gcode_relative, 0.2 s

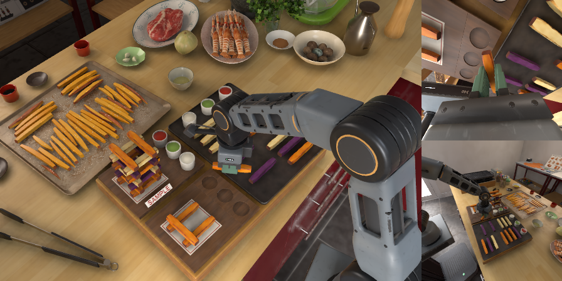R 444 -140 121, 0 1 -100, 38 -93 0, 14. Camera 196 384 930, 31 -54 -78, -87 -49 -1

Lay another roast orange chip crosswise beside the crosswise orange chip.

G91 G1 X2.8 Y31.2 Z1.6 A0.2 B0.4 C-8.4 S12.4
